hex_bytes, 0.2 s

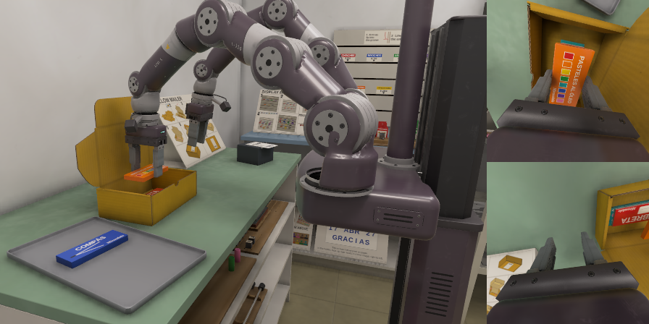R -147 211 1110, -16 99 5, -31 0 -95, 50. L -251 253 893, -3 100 1, -95 -3 31, 57. Base. Camera 1161, 1 24 97, 100 -2 0

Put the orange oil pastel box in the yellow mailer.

7FE7FB8038008008007747368279EA84C8147FD82C800800800
